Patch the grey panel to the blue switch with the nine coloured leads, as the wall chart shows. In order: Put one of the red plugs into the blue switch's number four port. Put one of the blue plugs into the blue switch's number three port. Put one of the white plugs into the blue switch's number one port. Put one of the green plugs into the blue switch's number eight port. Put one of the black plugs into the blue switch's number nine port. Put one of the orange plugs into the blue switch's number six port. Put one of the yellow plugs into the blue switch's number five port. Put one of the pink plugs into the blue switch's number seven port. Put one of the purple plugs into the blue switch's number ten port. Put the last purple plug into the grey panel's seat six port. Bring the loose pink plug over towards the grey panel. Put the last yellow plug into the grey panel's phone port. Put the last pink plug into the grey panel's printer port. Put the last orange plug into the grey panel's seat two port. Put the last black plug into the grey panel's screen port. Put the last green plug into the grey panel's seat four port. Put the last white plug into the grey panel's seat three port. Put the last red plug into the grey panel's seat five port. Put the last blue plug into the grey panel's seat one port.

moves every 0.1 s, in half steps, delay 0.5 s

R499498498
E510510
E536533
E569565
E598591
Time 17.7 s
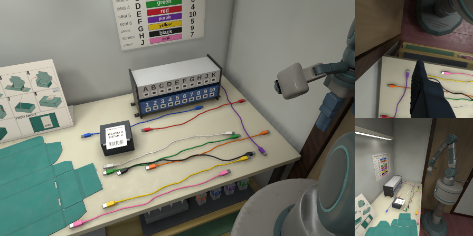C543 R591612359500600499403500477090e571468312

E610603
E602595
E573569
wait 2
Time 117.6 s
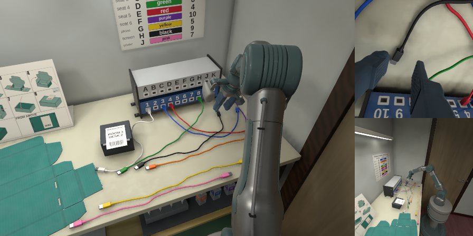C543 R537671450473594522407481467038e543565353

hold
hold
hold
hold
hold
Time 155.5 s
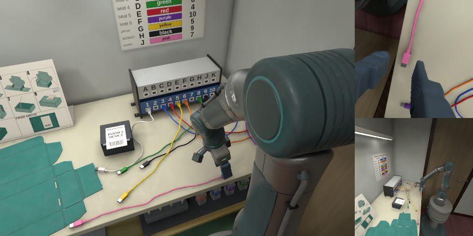C543 R533671372525596512467497594038e532542298

R501534504
R501526496
R501518498
R501508498
hold
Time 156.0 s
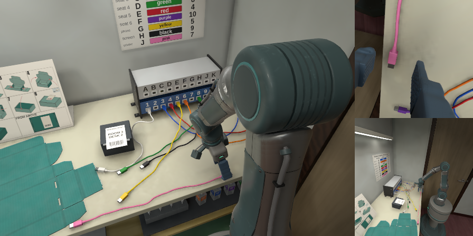C543 R533677379525596512471496596057e529544310

hold
R501500498500500500489
hold
hold
hold
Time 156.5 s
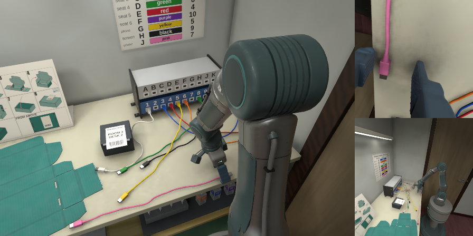C543 R533683380525596512471496596057e528546316

R501500498502500501489
R501500498504500501500
R501500498506500502489
R500500500512500503500
R500500500515500504489
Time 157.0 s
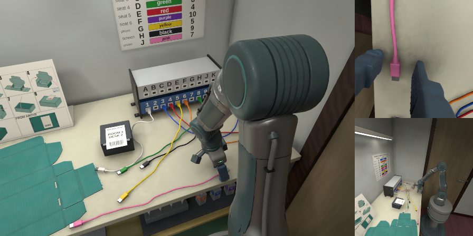C543 R533683380525596512471495596046e528546316

R500500500515500504500
R500502500512500503487
R500504500
R502502500
R502488500
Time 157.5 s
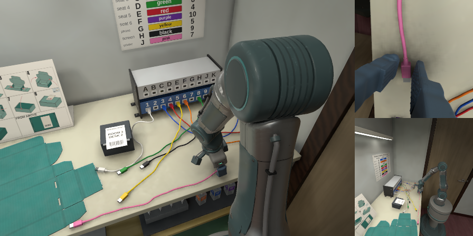C543 R533683380524596517471490595024e529545314

R502472500502500500500
R500458500
R500458498
R499472498
hold
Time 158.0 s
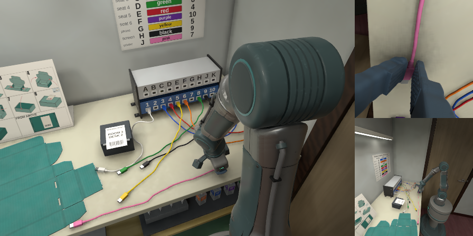C543 R533683380521594525471482594012e529544311

R500498498
hold
hold
hold
hold
